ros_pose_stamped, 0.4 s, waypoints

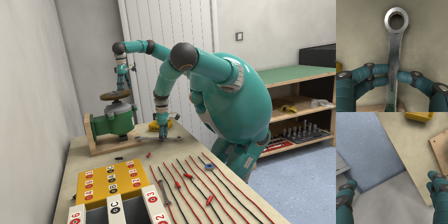R 486 -265 1015, 0 -1 -100, 47 88 -1, 126, tips 0 -75 146, 12 74 147, -12 74 147. L 387 103 815, 6 -15 -99, 39 92 -11, 13, tips 0 17 129, 12 -13 131, -12 -13 131. Base. Camera 631 1170 1282, -25 -92 -29, -95 29 -12
right_pose: {position: {x: 0.4860, y: -0.2652, z: 1.0148}, orientation: {x: -0.242, y: -0.970, z: 0.007, w: 0.001}}
right_gripper: {position: 0.1261}
right_thumb: {thumb_x: 0.0000, thumb_y: -0.0749, thumb_z: 0.1456}
right_index: {index_x: 0.0115, index_y: 0.0737, index_z: 0.1467}
right_middle: {middle_x: -0.0115, middle_y: 0.0737, middle_z: 0.1467}
left_pose: {position: {x: 0.3875, y: 0.1025, z: 0.8151}, orientation: {x: 0.195, y: 0.978, z: -0.066, w: 0.044}}
left_gripper: {position: 0.0129}
left_thumb: {thumb_x: 0.0000, thumb_y: 0.0168, thumb_z: 0.1294}
left_index: {index_x: 0.0115, index_y: -0.0130, index_z: 0.1309}
left_middle: {middle_x: -0.0115, middle_y: -0.0133, middle_z: 0.1308}
base: {forward: 0.0000, left: 0.0000, turn_left: 0.000}

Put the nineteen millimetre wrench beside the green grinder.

right_pose: {position: {x: 0.4860, y: -0.2653, z: 1.0147}, orientation: {x: -0.242, y: -0.970, z: 0.007, w: 0.001}}
right_index: {index_x: 0.0115, index_y: 0.0736, index_z: 0.1468}
right_middle: {middle_x: -0.0115, middle_y: 0.0736, middle_z: 0.1468}
left_pose: {position: {x: 0.3877, y: 0.1027, z: 0.8152}, orientation: {x: 0.195, y: 0.977, z: -0.066, w: 0.045}}
left_gripper: {position: 0.0141}
left_thumb: {thumb_x: 0.0000, thumb_y: 0.0183, thumb_z: 0.1294}
left_index: {index_x: 0.0115, index_y: -0.0145, index_z: 0.1309}
left_middle: {middle_x: -0.0115, middle_y: -0.0148, middle_z: 0.1308}
